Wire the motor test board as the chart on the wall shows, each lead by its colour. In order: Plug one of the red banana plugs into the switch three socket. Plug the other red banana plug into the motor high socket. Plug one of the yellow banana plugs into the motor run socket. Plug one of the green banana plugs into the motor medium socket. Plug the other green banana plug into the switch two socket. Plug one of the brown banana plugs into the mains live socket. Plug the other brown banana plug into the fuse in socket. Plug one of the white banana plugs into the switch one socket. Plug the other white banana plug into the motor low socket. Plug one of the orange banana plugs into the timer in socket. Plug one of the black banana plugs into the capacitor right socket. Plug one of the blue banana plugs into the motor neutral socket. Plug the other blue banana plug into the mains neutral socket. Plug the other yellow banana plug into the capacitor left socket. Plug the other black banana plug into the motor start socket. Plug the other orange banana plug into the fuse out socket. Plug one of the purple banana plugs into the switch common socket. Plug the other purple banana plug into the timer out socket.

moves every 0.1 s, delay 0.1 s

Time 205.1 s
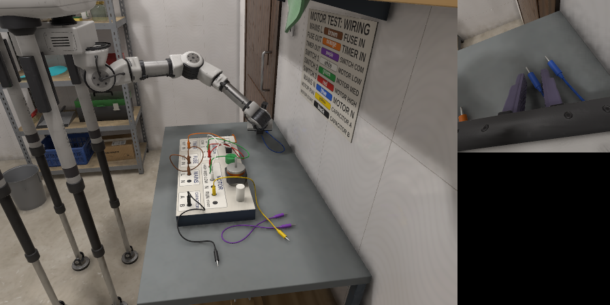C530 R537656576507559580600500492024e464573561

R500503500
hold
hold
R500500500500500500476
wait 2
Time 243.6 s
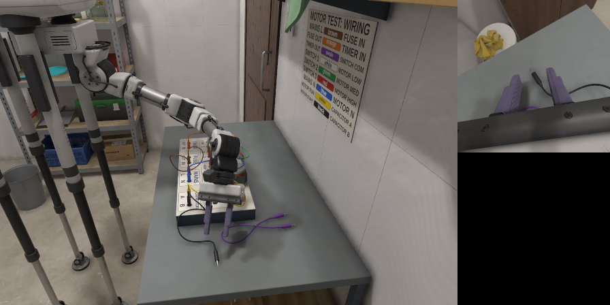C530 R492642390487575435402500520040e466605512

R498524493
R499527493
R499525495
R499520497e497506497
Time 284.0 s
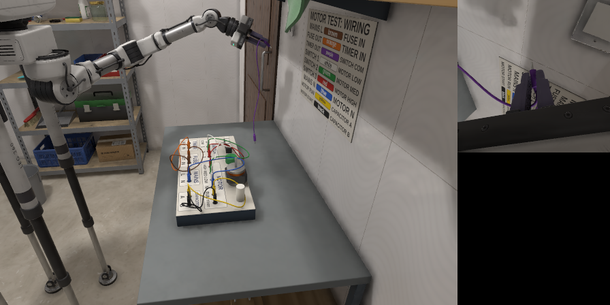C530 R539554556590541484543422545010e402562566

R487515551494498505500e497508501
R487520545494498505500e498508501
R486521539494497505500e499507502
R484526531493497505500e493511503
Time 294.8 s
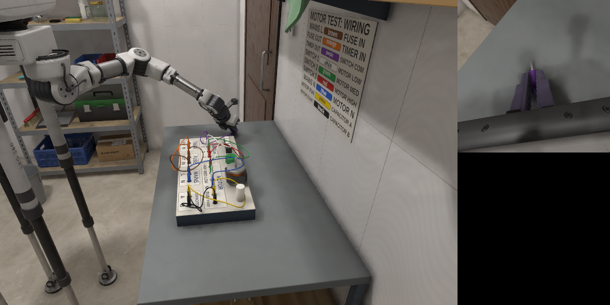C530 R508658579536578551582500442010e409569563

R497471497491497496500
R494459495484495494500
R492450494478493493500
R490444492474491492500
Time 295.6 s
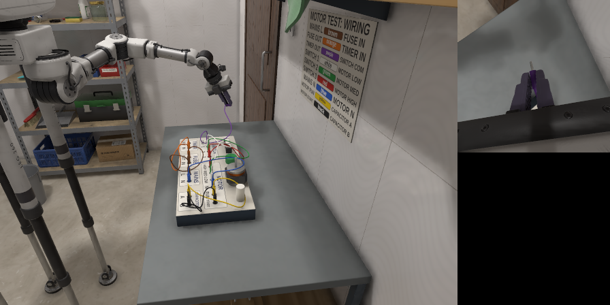C530 R501620573543590508588460475010e388555571

R472470472467488500500e469510508
R465481466467489502500e466515508
R461490461467489504500e464519507
R458497459468490507500e464522505
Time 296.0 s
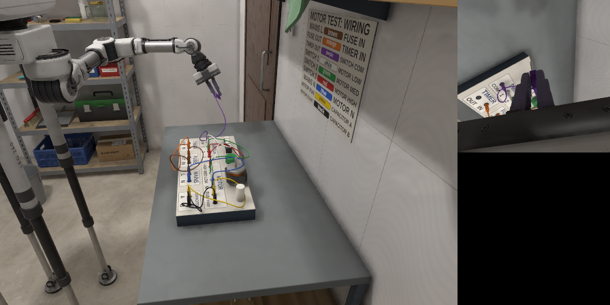C530 R488608560544586475590457511010e374558574

R458501458468491509500e466525503
R459505458469492510500
R461510460471493511500e468528499
R466518466476495510500e473526498
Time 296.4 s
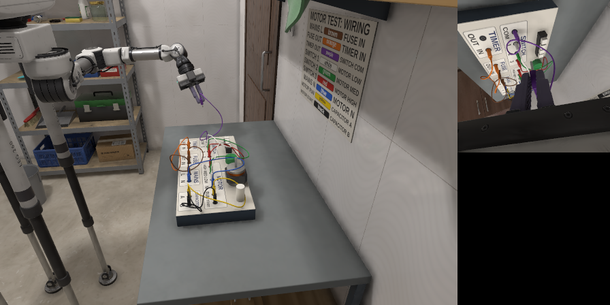C530 R471609543540573445590480538010e359568576

R473526473483496508500e479526496
R482535481489498505500e484528496
R488541488e491524496
R492545493498500501500e493524496
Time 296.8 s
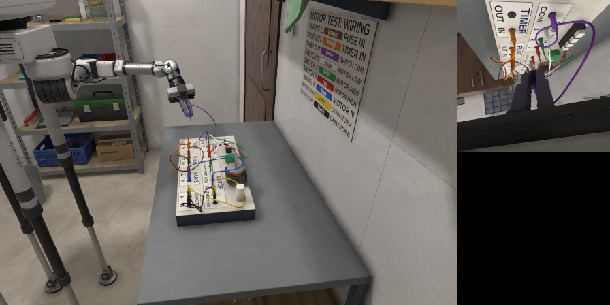C530 R460621533536563431589498545010e350579574

R495539495e497518497
R496531497
R498523498
R499514500
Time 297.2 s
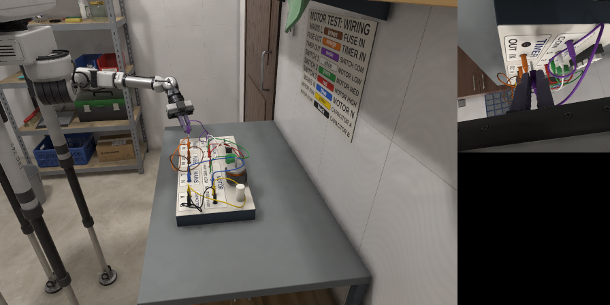C530 R458636531536562431589499545010e348588573

R499508500
hold
hold
hold
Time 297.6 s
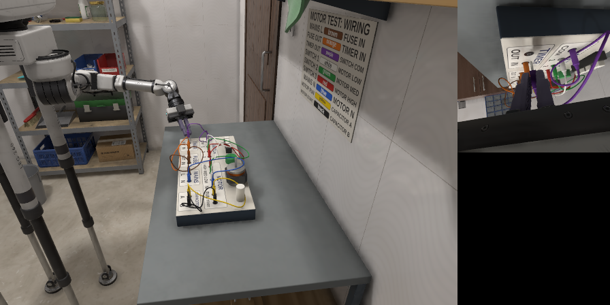C530 R458639530536563431589499545010e348590572

hold
R500503500500500501500
R500507499
R500509499
R500508500
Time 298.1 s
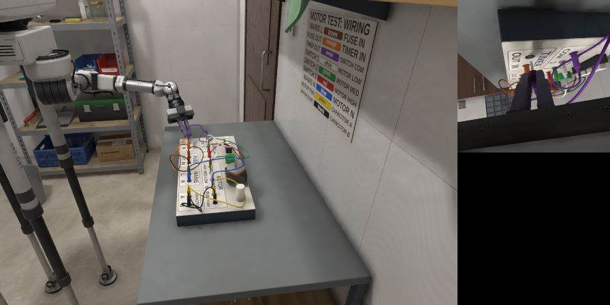C530 R458641530535563431589500545010e348591572

R500508500
R500509500
R500510500e502503499
R500513500e502503499
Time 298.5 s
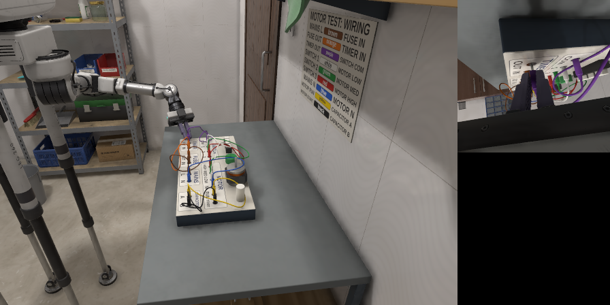C530 R458644530535562430589500545010e348593572

R501513500500500501500e501505499
R501514500e501506499
R501511500e501502500
Re502499501
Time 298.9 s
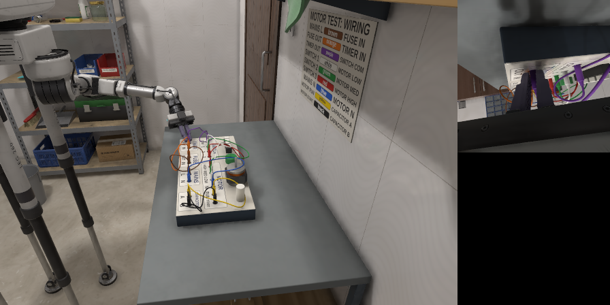C530 R458646530536561429589500545010e348595571

hold
hold
R501506500
R501503500
R501501500
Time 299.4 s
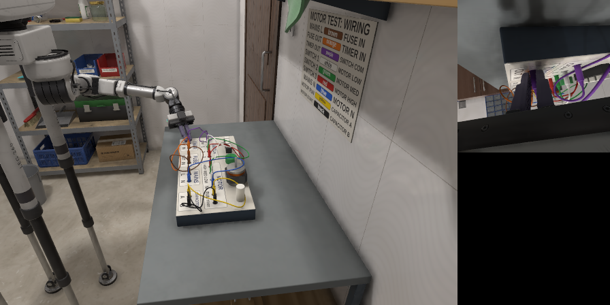C530 R458646530536561429589500545010e348595571

R501499500
hold
hold
R500499501500500499510
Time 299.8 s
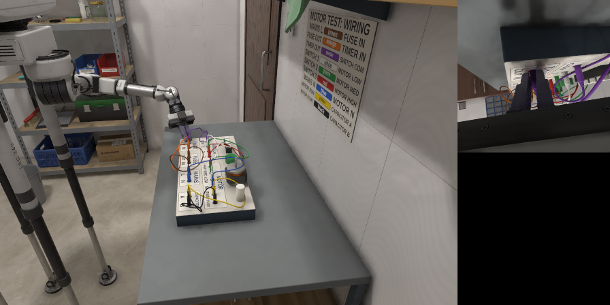C530 R458646530535563430589501545010e349594572

hold
hold
hold
hold
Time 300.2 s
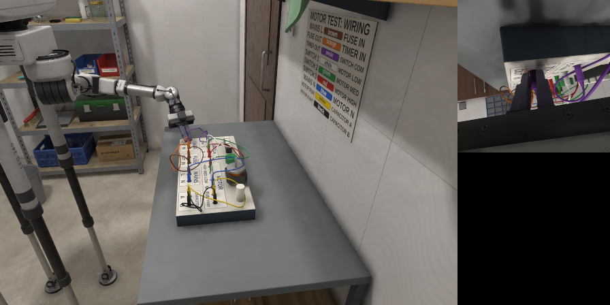C530 R458646530535562430589500545010e349594572

hold
R499499501
R497495505
R494489512
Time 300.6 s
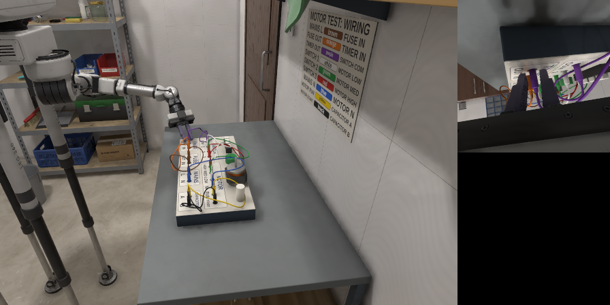C530 R458645531535562430589500545020e348594572

R490482520e490488501
R486476526e487484501
R483472530e485484500
R480468530e483484499
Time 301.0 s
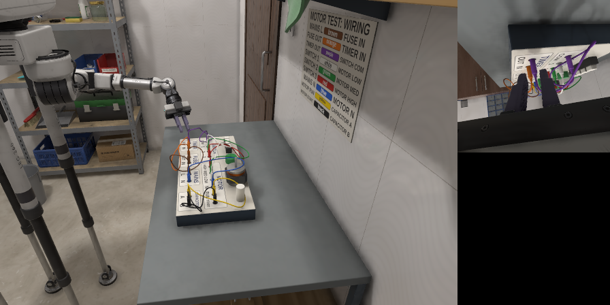C530 R453637540535563430589500545020e344589572

R477465525e481482498
R481472516e485492497
R490486507e493510496
Re499526495
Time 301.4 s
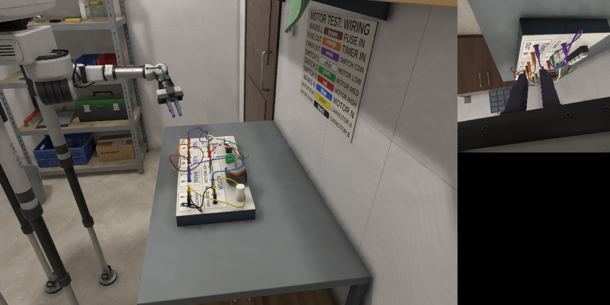C530 R445624549535563431589500545020e337583571

R500501500e502530494
Re503531493
R493492500500500500540e499526492
R479475501500500500540e487509493
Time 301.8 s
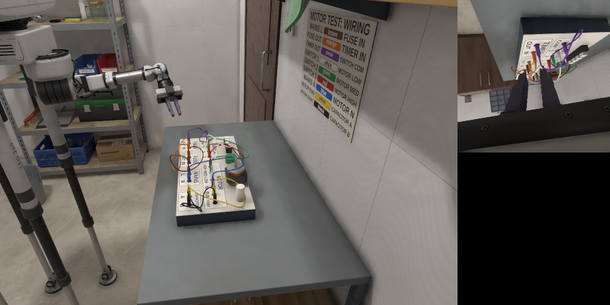C530 R445624549535562430589500545020e337595569

R467460501500500501540
R461453497500500501540
R462455495500500500540e472480493
R466460495500500500535e473482492
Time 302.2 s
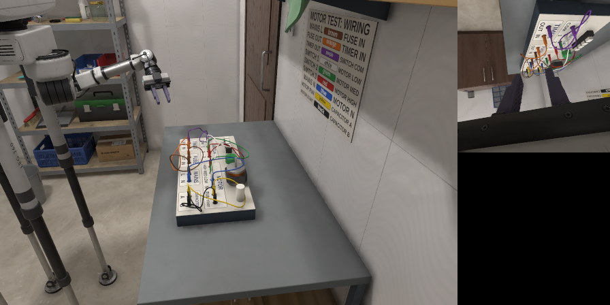C530 R431607549535563431589500546042e328595566

R473467496e484490494
R482477497499501500500e494503496
R490487498e501509498
R496495499
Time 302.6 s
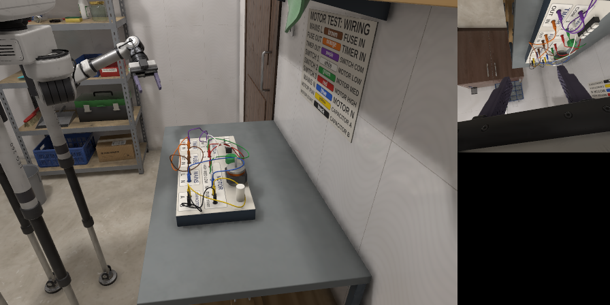C530 R421595548536563431589500546070e320591563

hold
hold
hold
hold
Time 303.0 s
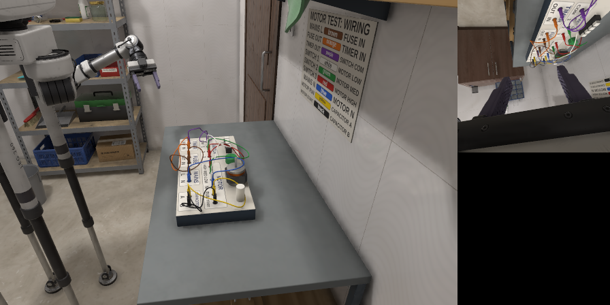C530 R420594548535563431589500545070e321592563

hold
hold
hold
hold
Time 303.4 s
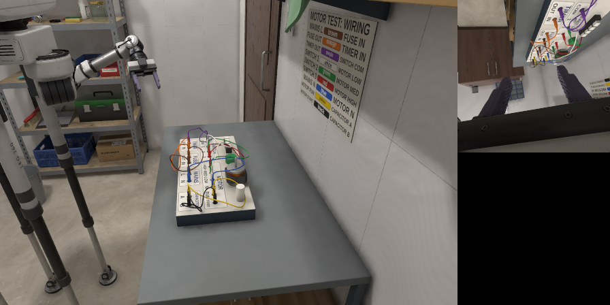C530 R420594548535563430589500545070e321592563

done
